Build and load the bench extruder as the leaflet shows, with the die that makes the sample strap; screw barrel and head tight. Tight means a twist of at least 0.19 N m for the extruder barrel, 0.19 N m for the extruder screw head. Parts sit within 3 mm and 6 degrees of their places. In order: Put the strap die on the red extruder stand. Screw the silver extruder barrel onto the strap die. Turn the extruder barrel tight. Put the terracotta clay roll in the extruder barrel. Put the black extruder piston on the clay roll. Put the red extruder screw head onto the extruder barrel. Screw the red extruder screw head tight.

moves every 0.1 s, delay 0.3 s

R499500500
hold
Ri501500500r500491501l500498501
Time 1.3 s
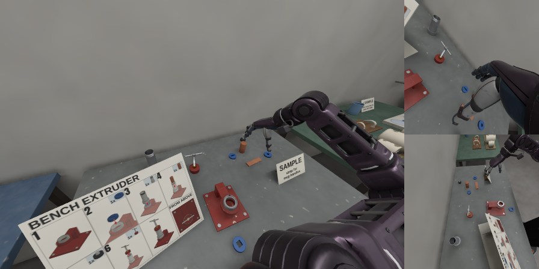C536 R553574348500600500442500582081t513490603i518589604m503590605r489590602l476588586e603561283

Rm501500500r500464495l502480506
Ri502500500m502500500r502446473l505455497
Rr502455456l506448474
Rl504465460
hold
Rl500499486
Rr500500498l501500498
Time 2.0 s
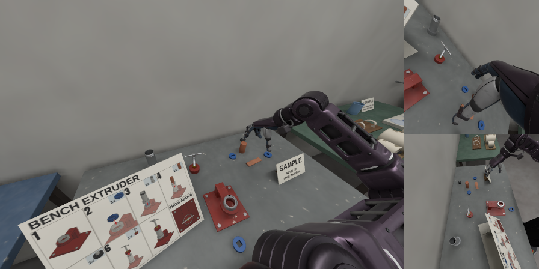C536 R553574348500600500442500582081t513490603i519589604m505590605r491537579l480545584e603561283

Rr500500498l501500498 B497498503
Rl500501498 B491492511
Rr500500498 B482483522
B473475532
B466469541
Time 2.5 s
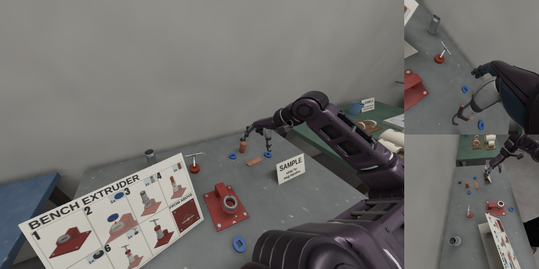C536 R553574348500600500442500582081t513489603i520589604m505590605r491533559l482532552e603561282

Rr500500499 B461463547
B457459552
Rr500501499 B455457555
B454457556
B456458554
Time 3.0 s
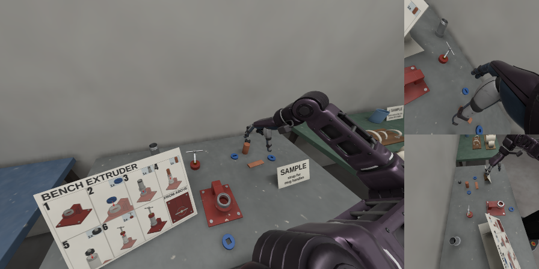C536 R553574348500600500442500582081t513489603i520589604m505590605r491533557l482533550e603561283

B460462548
B464467543
B471474535
B479481525
B488489514
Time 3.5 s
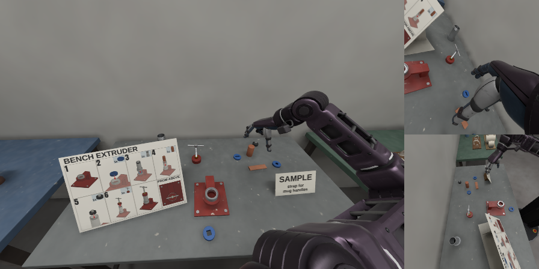C535 R552574348500600500442500582081t513489603i520589604m505590605r491534556l482533550e602561283

hold
hold
hold
hold
hold
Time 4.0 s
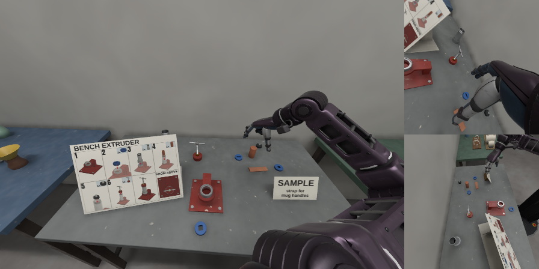C536 R552574348500600500442500582081t513489603i520589604m505590605r491534556l482533550e602561283

hold
hold
hold
hold
R498501501500500501500
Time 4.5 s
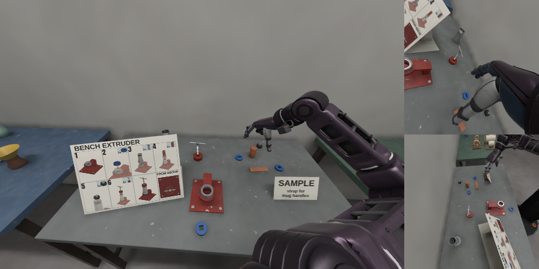C536 R553574348500600500442500582081t513489603i520589604m505590605r491534556l482533550e602561283

R497504503499500502500
R496506506498500503500e498505504
R494508508498500504500e496508507
R492510510498500504500e496509507
R491513511498500505500e495509508
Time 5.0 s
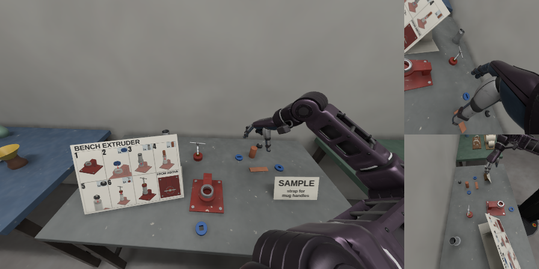C536 R552575349498600499442500582081t513489603i520589604m505590605r491534556l482533550e602561283

R489515513497500506500e494510509
R488516515497500506500e493510511
R486517516497500506500e492509512
R485519517497500506500e492509512
R485519518497500505500e490508515
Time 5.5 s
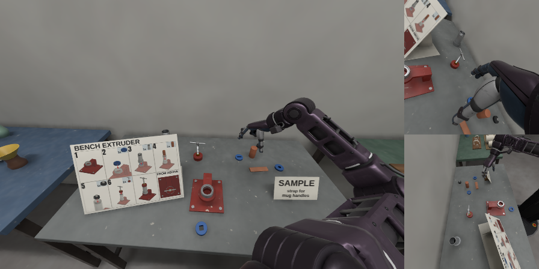C536 R548581354490599495442498582081t513489603i520589604m505590605r491534556l482533550e600565287

R485520519497500504500e489508516
R484521520498500504500e489506515
R485521520498501503500e488505516
R487520520e489502515
R489520520499502500500e489501515
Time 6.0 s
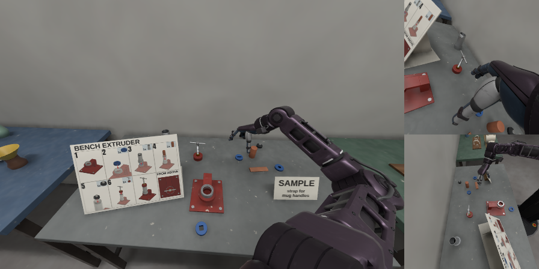C536 R541591363480597488442498581081t513489603i520589604m505590605r491534556l482533550e595569295

R492519520e489500514
R496518521501503498500e489499514
R500517521502504497500e491496512
R504515521502504496500e491495512
R508513520502504496500e492493511
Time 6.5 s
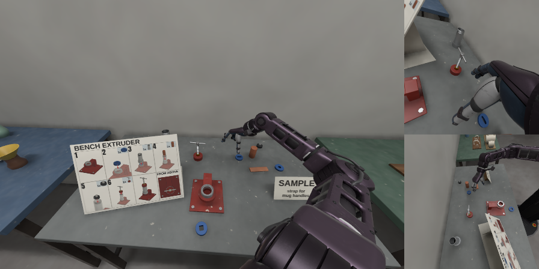C536 R535602374478596485444500583081t513489603i520589604m505590605r491534556l482533550e589569303

R512511520503505495500e494492509
R515510518503505494500e495491508
R518508517503506494500e496491506
R520505516503506494500e497492504
R521504514503505494500e497492505
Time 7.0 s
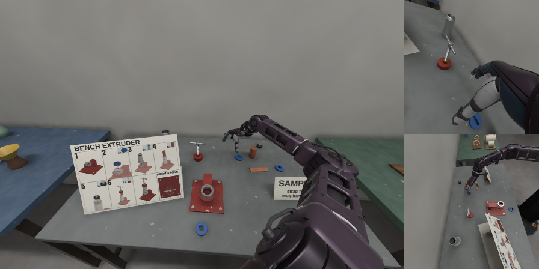C536 R539610385484598489450501586081t513489603i520589604m505590605r491534556l482533550e585566309

R521503512503505495500e498493504
R520502510504504495500e500494501
R519501508503504495500e500495500
R517500506502504496500e500495500
R514500505502503497500
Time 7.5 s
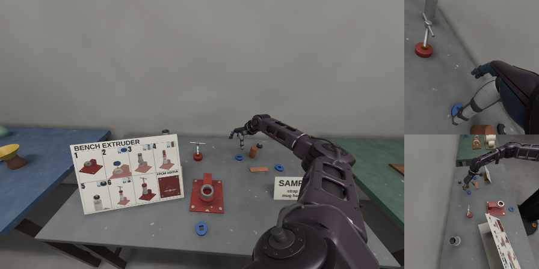C536 R550613393493600495458501591081t513489603i520589604m505590605r491534556l482533550e583562312

R510500503502502497500
R506500501
R503499500
hold
hold
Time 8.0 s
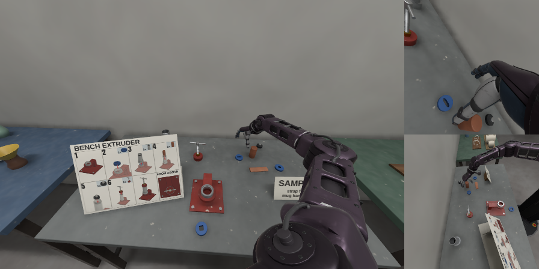C536 R558614397499600500464500593081t513489603i520589604m505590605r491534556l482533550e583560312

hold
hold
hold
R498499498
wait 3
R499505499t500511501i500492501m500488500
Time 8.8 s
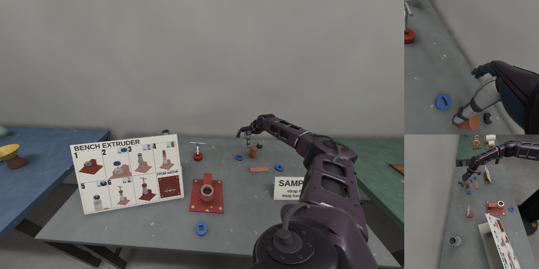C536 R559613397500600500464500593081t513489603i520589604m505590605r491534556l482533550e583560312

R499512499t500512501
R499523500t500507501m500489500
R498532500t500504500i500495500
R498537499t500504500i500498500
R498535499t501520500i500492501m500492499r500500498l501500498
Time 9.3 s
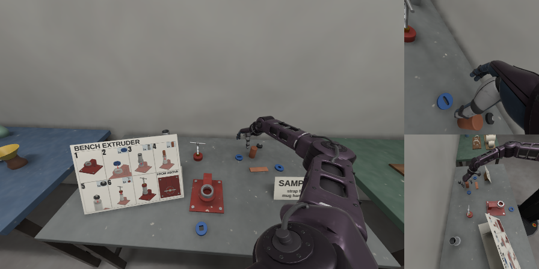C536 R559617397500600500464500593069t513499605i520581605m505579605r491534556l482533550e583561312

R499527499t500508501i500496501m500496500r500500499l500500499
R499517499t500497500i500499500m500501500r500499500
R500508499r500500501l500500501
hold
hold
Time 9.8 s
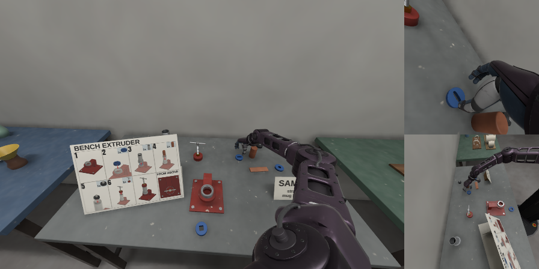C536 R558634397500600500464500593049t513512605i520575606m505572605r491534555l482533549e579569314

hold
R499506499t500503500i500497500m500497500e497501501
R499513499t500510500i500495500m500494499r500500499l500500499
R498516500t500502500i500497500m500498500r501500500l501500500
R499518499t501515499i500493500m500492499r500500499l500500499
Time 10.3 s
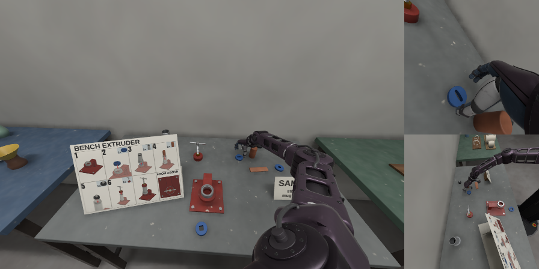C536 R559635397500600500464500593062t513502605i520577606m505576605r492534556l482533550e578570314

R499516499t500497500i500501500m500502501r500500501l500500501
R499511499
R499506498
hold
hold
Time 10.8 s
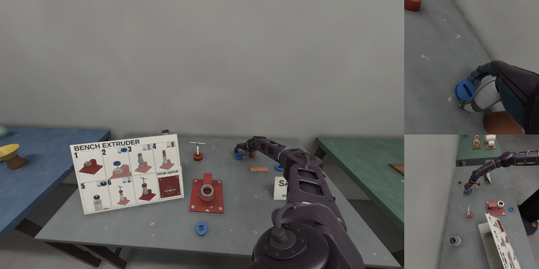C536 R558644398500600500464500593047t513511605i520571606m505571605r492534555l482533550e575574315

hold
R498499502t500503500i500496500m500495500
R497499504
Rm500495500
Rt500503500i500496500m500495500
Ri500496500m500495500
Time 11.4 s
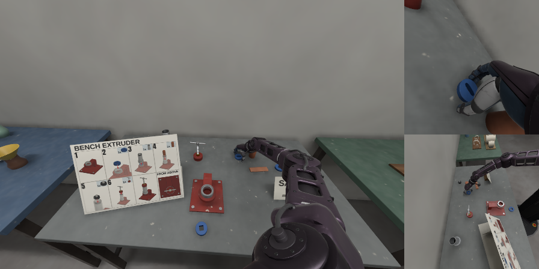C536 R558645398500600500464500593055t513506605i520573606m505573606r492534556l482533551e574576316

Rt500503500i500496500m500495500
Rt500503500i500495500m500495500
Rt500499500i500495500m500499500
Ri500494500
Rt500503499i500499499m500498499r500500499l501500499
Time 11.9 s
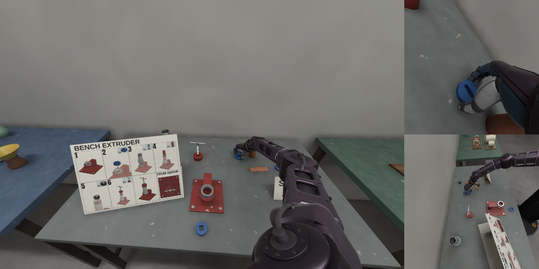C536 R558645399500600500464500593044t513510605i520567606m505565606r492534556l482533551e573576316

Rt501511499i500497499m500495499r500500498l501500498
Rt501518498i499496499m500492498r500500497
Rt501516498i499494499l500500498
R499498499t501516498i499491499m500491498r500500497l500500498
R499494499500498500500t500513498i500492499m500492498
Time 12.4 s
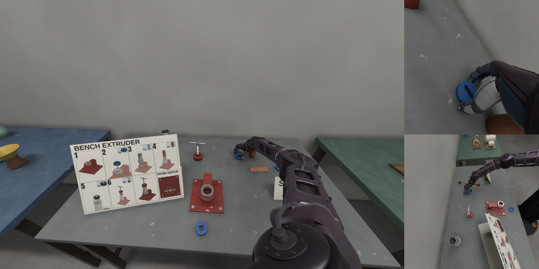C536 R558645399500600500464500593042t513509605i520564605m505564605r492534555l482533550e573576316

R499490499500496500500t500510499i500493500m500493499r500500498l501500498
R496484496500491500500i499494499r500500498
R492480493500487500500t500512499r500500498l500500498
R486477488500483500500r500500498l500500498
R480476484500481500500
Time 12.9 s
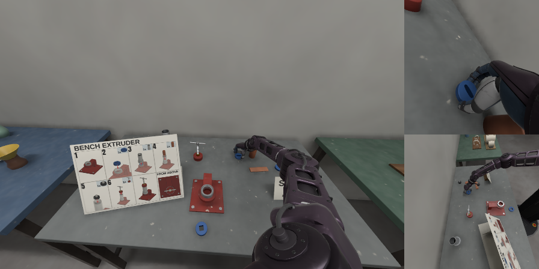C536 R558643399500600500461500592040t513510605i520563605m505563605r492534552l482533547e573575316

R475477480500481500500t501514498m500494498r500501498l500501498
R471479477500480500500t501515498i500493499m500493498
R469480476500480501500t501517498i500492499
R469481476499480501500r499501499l500501499
R470482475499480500500
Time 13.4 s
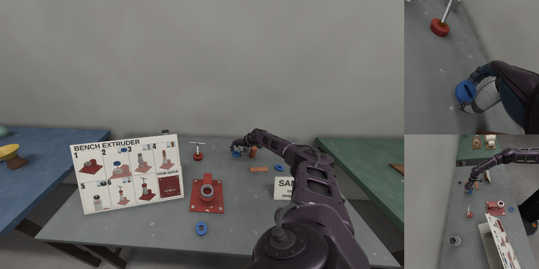C536 R550632393500600500436500577040t513510605i520563605m505562606r492534549l482533544e579569314

R469482474499479500500
R471483472500480500500
R472484470500480501500r500501499
R473485468499480501500
R474487468499480500500
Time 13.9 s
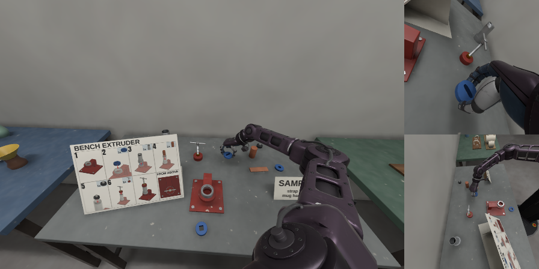C536 R535623380501600500413500549039t513511605i521563606m505562605r491535547l482535543e582564312

R476489466499480500500
R477491464500479500500
R480493463500480500500
R481494461499480500500
R483496461499480500500
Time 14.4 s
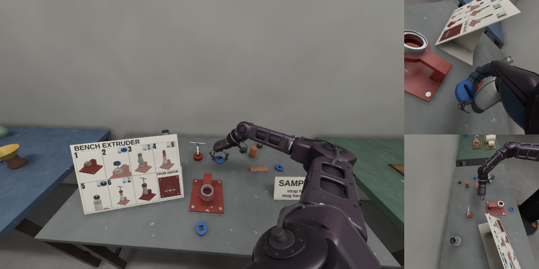C536 R521616364500600500401500515039t513511605i521563606m505562605r491536547l482535543e584562311

R483498461499480501500t502516497i498492498m500492497e500496501
R485501462499480501500e498499502
R486504465500481500500
R488509469500482500500
R491510477499485500500
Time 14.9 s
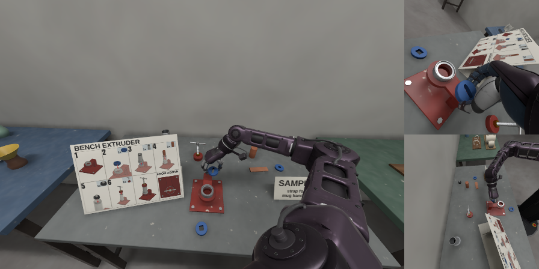C536 R512613345500600500402500479039t513511605i520563605m505562605r491536547l482535543e584560311

R493509484499489500500
R496507490500493500500
R498504495500496500500
hold
hold
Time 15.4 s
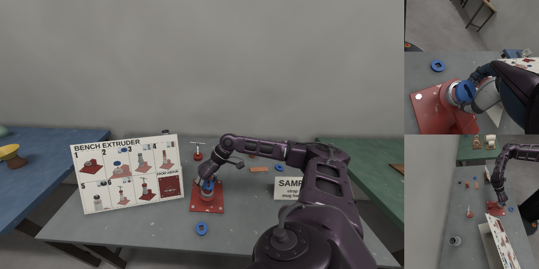C536 R507617331500600500413500451039t514510604i520563605m505561605r491536547l482535543e582564312

R499499500
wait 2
R499504500
R499508500
R499508500t500516498i500493499m500493498
R499506500t499511499i500495500m500496499
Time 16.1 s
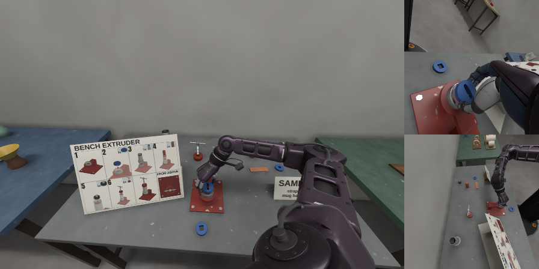C536 R506618330500600500414500448039t514510604i520563605m505561605r491536547l482535543e582565313

hold
R500501499t500512499
Rm500495499
hold
hold
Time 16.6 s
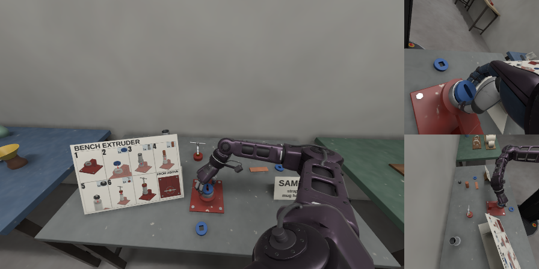C536 R506621330500600500414500448040t513510604i520563606m506562605r491536547l482535543e581566313

R499500499500501500500t500506499i500497499m500497499
R499500499500502500500t500499500i500499500m500499500
Rt500498500i500502500m500502500
Rt500496500i500505500m500505500
Rt500491500i500513500m500513500r500500501l500500501
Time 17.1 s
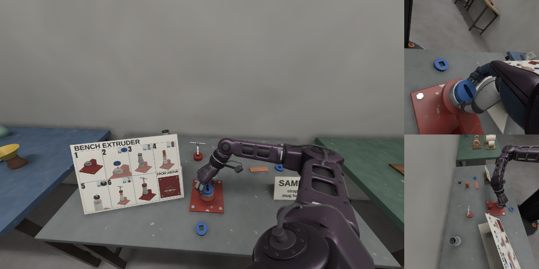C536 R506621330500600500414500449040t513510604i520563606m506563605r491536547l482535543e581566313

Rt500490500i500513500m500516500r500498505l500498504
R499497499500501500500t500495500m500511500r500499504l500499503
R499493500500502500500m500504500r500498504l501499505
R500489506500506500500i499500500r500500504
R500485513500510500500l501499503
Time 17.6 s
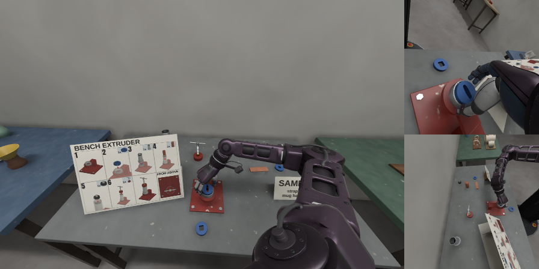C536 R506622330500600500413500450060t512502605i521574606m506574605r491535548l482534544e581566313

R501481524500513500500l500499502
R501479534500515500500r500500502l500500501
R501479544500516500500l500500501
R500479550500516500500
R497479552501516499500
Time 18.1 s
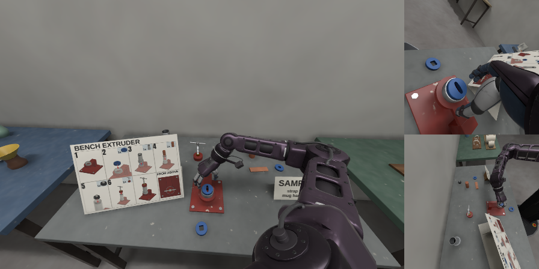C536 R506615336500600500408500462065t512501604i520577606m506578605r492534554l482533549e582563313

R494478551501516499500
R487477549501516500500e470501520
R480477546501516500500e467491522
R472476541501516499500e464488521
R465476536501516499500e461486520
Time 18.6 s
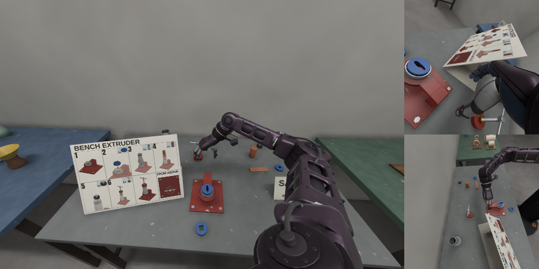C536 R506604361500600499401500490064t512501604i520577606m506578605r492534555l482533550e574566318

R458477531501516500500e458486518
R454478526501516500500e456486515
R452482522501517500500
R452487519502516499500
R457493515502515499500
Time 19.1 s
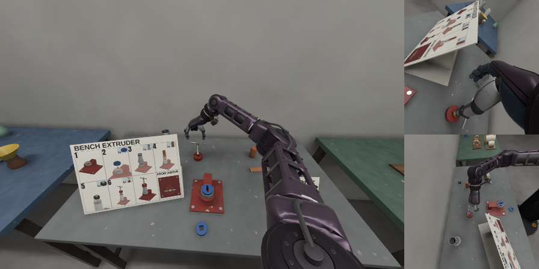C536 R491593382500600499402500518064t512501604i520577606m506578605r492534555l482533550e554561329

R465497511501512500500
R477501507501509500500
R486502504502506500500
R493502501
hold
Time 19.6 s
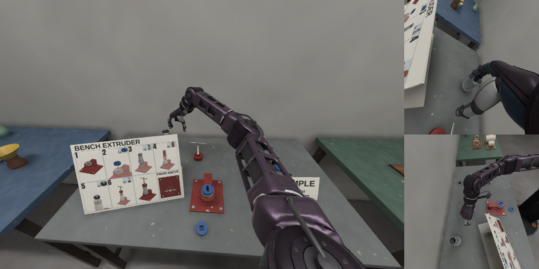C536 R470587392500600499410501544064t512501604i520577606m506578605r492534555l482533550e532556333

R499499498500500500500
hold
hold
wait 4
B504500500
B514500500
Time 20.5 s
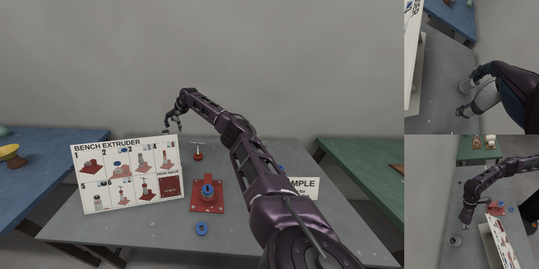C536 R466588393500600500413500548064t512501604i520577606m506578605r492534555l482533550e528556333

B527499500
R498502502 B539499499
R498503503 B548499499
B553499499
B552499500
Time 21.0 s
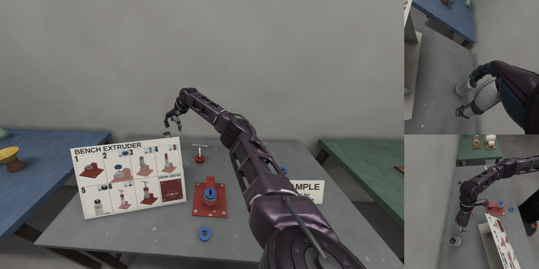C535 R465587394500600500412500548064t512501604i520577606m506578605r492534555l482533550e529556333

B547499500
B537499499
B525500499
B511500500
hold
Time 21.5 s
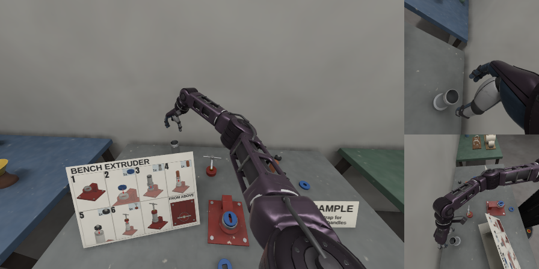C536 R466588393500600500412500548064t512501604i520577606m506578605r492534555l482533550e531556331

hold
hold
hold
hold
hold
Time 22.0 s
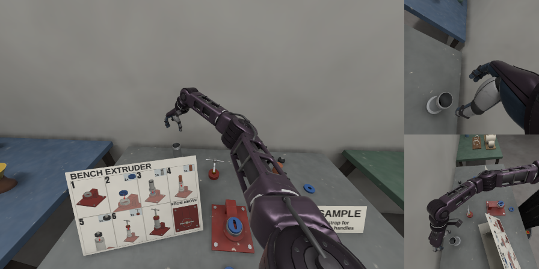C536 R466587393500600500412500548064t512501604i520577606m506578605r492534555l482533550e529556334

hold
hold
hold
R499504499
R499511498
R499521498
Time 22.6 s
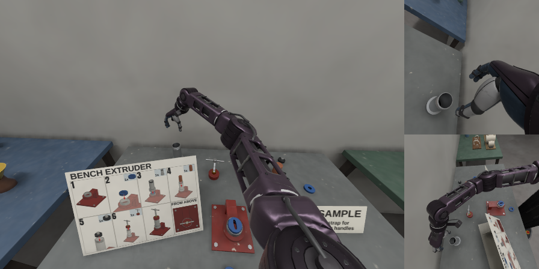C536 R466588393500600500413500548064t512501604i520577606m506578605r492534555l482533550e529556333

R499528498
R499533499
R499532499
R499524498
R499516498
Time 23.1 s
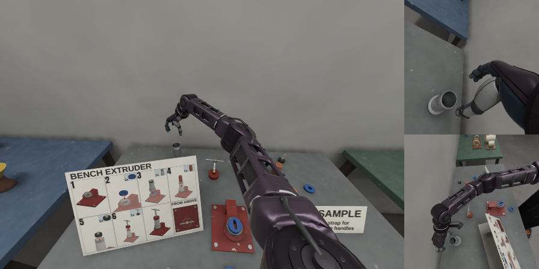C536 R466596393500600500413500548064t512501604i520577606m506578605r492534555l482533550e529560333

R499507498
hold
hold
hold
R500508498t500503501i500501500m500499500
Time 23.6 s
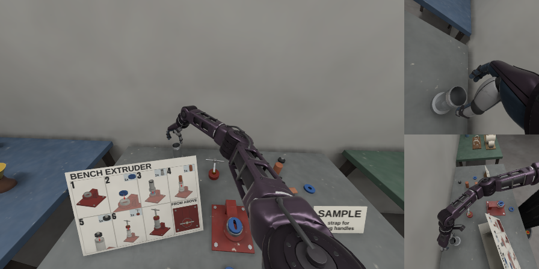C536 R465607393500600500412500548064t512501604i520577606m506578605r492534555l482533550e528566332

R501517498t500508501i500498500m500497500r500500499l500500499
R501522498t500502500i500501500m500499500r501500500l501500500
R500521498t500506500i500498500m500497500r500500499l500500499
R500519498t501511499i500495500m500494499r500500497l501500498
R500515499t500499500i500501500m500499500r499500500l500500501
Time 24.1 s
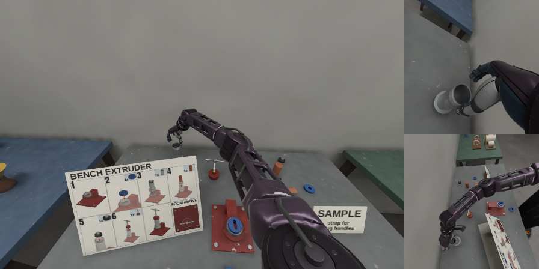C536 R465612393500600500413500548059t512505605i520577606m506576605r492534555l482533550e528567332

R500508499t500504500i500497500m500497500l500501500
Rt500492499i500500499m500503500r500500502l500500501
Rt500495499
Rm500502500l500500501
Rt500498500
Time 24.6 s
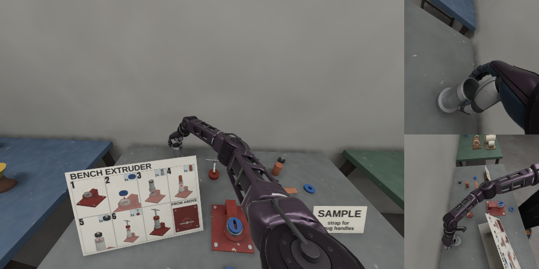C536 R465620393500600500412500548053t513509605i520575606m506573605r491534555l482533549e527571330

Rt500506500i500494500m500495500
hold
Ri500494500m500495500
Rt500505500i500495500m500495500
Rt500501500i500495500m500495500
R499499498i500495500m500495500
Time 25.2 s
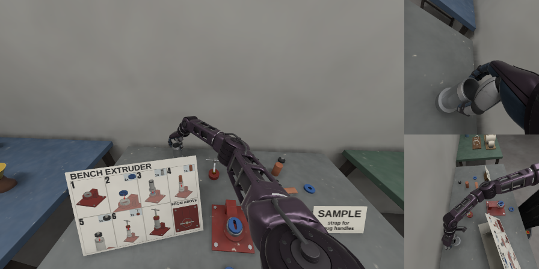C536 R465620393500600500413500548050t513508604i519570605m506571605r492534555l482533550e527572330

Ri500501500m500495500
Rm500495500
Rt500505500i500498500m500499500
Rt501514499i500493500m500495499r500500498l500500498
Rt502522497i499489499m499492497l501500498
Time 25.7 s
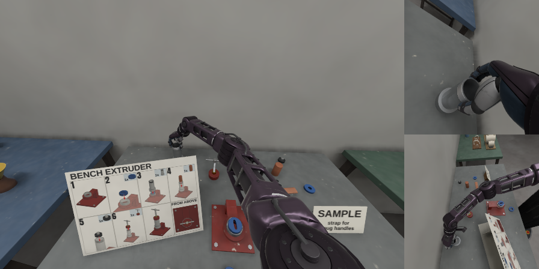C536 R465620393500600500413500548045t512508604i520566605m506565605r492534555l482533550e527572330

Rt502522496i499489498m499490496r500500497
R500497499t502522496i499488498m499488497l501500498
R500493499500499500500t502522496m500489497r500500498
R499485497501498500500r500500498l500500498
R499475494501496500500r500500498l500500498
R499465490500495500500e511485503
R499457485500495500500t501523496r500500498l500500498e515481504
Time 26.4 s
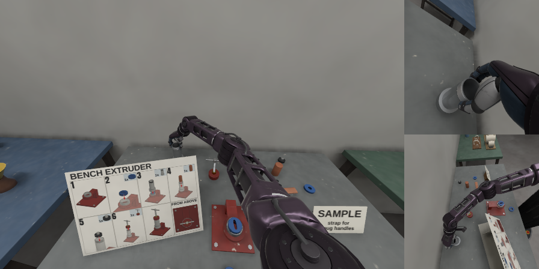C536 R465619393500600500412500548041t513511604i520565605m505564605r492534552l483533547e527571330

R498452480500494500500e515480504
R497449476500494500500e514480503
R496450474499494500500r500501498l500501499
R496453473499494500500
R497461475500494500500
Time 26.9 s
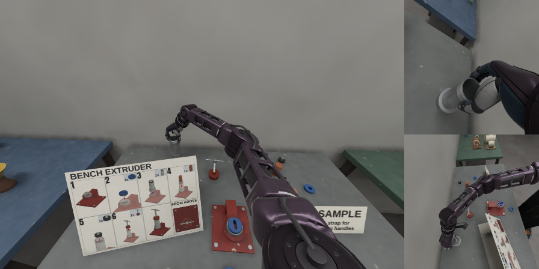C536 R465602387500600501409500540041t512511605i520565605m505564605r492534549l482533545e533564332

R498470479500495500500e507482501
R498480484499496500500r499501499l500501499e506484500
R498489489499497500500
R499495493
hold
